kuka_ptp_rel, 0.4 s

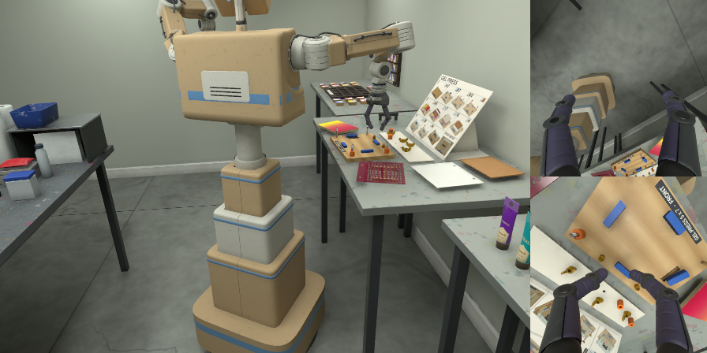R joints 102 53 -117 95 -71 5 58, 388 -399 929, 1 1 -100, 29 96 1, 31, tips 0 -24 146, 0 24 147. L joints 143 41 -143 89 -79 37 -63, 392 428 1130, 0 0 -100, 99 -12 0, 126, tips 0 75 146, 0 -74 147. Torso joints 555. Base. Camera -1212 -756 1412, 80 46 -40, 47 -88 -6

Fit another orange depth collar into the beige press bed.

R: PTP_REL {A1 0.13, A2 0.29, A3 0.05, A4 0.57, A5 -0.08, A6 -0.20, A7 0.25}
L: PTP_REL {A1 0.36, A2 0.34, A3 0.06, A4 0.52, A5 -0.13, A6 -0.17, A7 0.16}
SET_base({forward 68.1, left -13.8, turn_left -0.04})
